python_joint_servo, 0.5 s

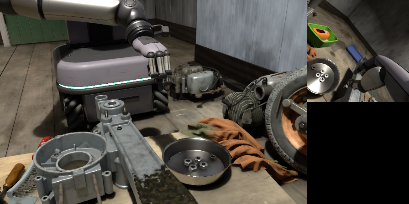R joints 75 28 87 97 22 65 -96, 586 22 270, 28 5 -96, 96 5 29, 9, tips 13 24 105, 13 55 106, 5 37 62, -8 34 55. Torso joints 157. Camera 1096 -178 465, -87 30 -39, 34 94 -4
arm.servo_j([1.304, 0.491, 1.520, 1.694, 0.376, 1.143, -1.677])
arm.gripper.move(0.009)
arm.move_thumb(0.013, 0.024, 0.105)
arm.move_index(0.013, 0.055, 0.106)
arm.move_middle(0.005, 0.037, 0.062)
arm.move_ring(-0.008, 0.034, 0.055)
torso.move(0.157)

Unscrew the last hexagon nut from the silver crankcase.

arm.servo_j([1.282, 0.629, 1.551, 1.812, 0.601, 1.405, -1.556])
arm.move_thumb(0.013, 0.023, 0.105)
arm.move_index(0.013, 0.054, 0.106)
